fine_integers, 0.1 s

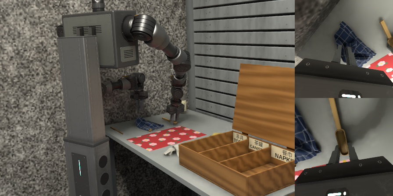R 568 -98 17, 9 19 -98, 91 -41 0, 25. L 501 124 98, 0 0 -100, 17 -99 0, 16. Base. Camera -1256 -1229 639, 79 58 -21, 58 -81 -6
56811,-9769,1702,-25325,-16339,-2682,2531,50141,12362,9821,-31293,-2665,-77,1590,0,0,0

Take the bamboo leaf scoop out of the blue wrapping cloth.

56823,-9762,1507,-25329,-16340,-2698,1583,50145,12366,9821,-31294,-2665,-77,1590,-1,0,1
